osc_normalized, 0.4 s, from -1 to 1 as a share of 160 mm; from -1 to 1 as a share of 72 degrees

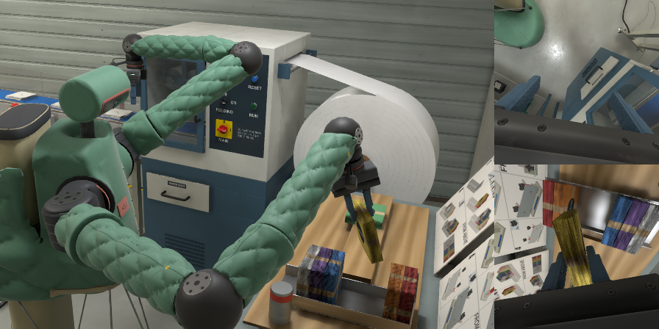R 782 -283 267, 33 1 -94, -94 -4 -33, 31. L 80 648 283, 0 0 -100, 0 100 0, 110. Base. Camera 452 -1373 837, 4 92 -38, 100 -3 4

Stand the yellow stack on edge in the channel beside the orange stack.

[0.174, -0.279, -0.132, 0.130, 0.120, -0.282, 0.51, 0.000, -0.003, 0.002, 0.000, 0.000, 0.000, -1.00, 0.000, 0.000, 0.000]
